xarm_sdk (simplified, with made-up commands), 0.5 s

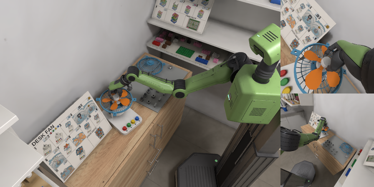R 712 -188 986, 0 0 -100, 100 -9 0, 13, tips -1 27 124, 28 65 125, 6 45 70, -10 41 63. Base. Camera 508 720 2041, 4 -67 -74, -100 -7 1
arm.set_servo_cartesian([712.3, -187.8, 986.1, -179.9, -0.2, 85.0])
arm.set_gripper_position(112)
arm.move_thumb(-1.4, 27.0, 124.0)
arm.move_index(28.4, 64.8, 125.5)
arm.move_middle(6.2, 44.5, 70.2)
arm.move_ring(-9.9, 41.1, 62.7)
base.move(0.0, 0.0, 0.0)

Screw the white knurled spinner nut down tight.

arm.set_servo_cartesian([712.3, -188.4, 987.5, -180.0, -0.3, 84.7])
arm.set_gripper_position(24)
arm.move_thumb(18.1, 29.2, 122.9)
arm.move_index(15.2, 63.3, 123.6)
arm.move_middle(6.3, 44.5, 69.7)
arm.move_ring(-9.9, 41.2, 62.6)
base.move(0.0, 0.0, 0.1)
